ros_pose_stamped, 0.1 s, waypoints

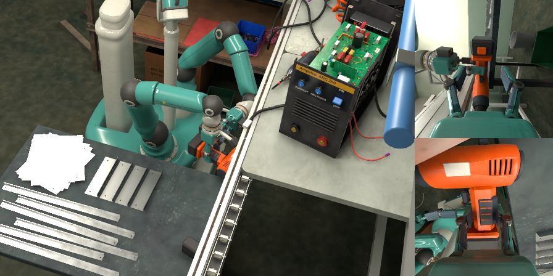R 325 -340 715, 8 -3 -100, -33 -94 0, 42. L 321 -244 707, -33 -94 0, 0 0 -100, 72. Camera 581 -1707 2342, -13 66 -74, 96 27 6
right_pose: {position: {x: 0.3248, y: -0.3402, z: 0.7151}, orientation: {x: 0.985, y: -0.168, z: 0.040, w: 0.007}}
right_gripper: {position: 0.0415}
left_pose: {position: {x: 0.3207, y: -0.2444, z: 0.7070}, orientation: {x: -0.119, y: -0.698, z: 0.696, w: 0.119}}
left_gripper: {position: 0.0720}

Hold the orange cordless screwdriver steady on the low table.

right_pose: {position: {x: 0.3248, y: -0.3393, z: 0.7181}, orientation: {x: 0.985, y: -0.164, z: 0.044, w: 0.008}}
right_gripper: {position: 0.0317}
left_pose: {position: {x: 0.3191, y: -0.2478, z: 0.7079}, orientation: {x: -0.113, y: -0.698, z: 0.697, w: 0.118}}
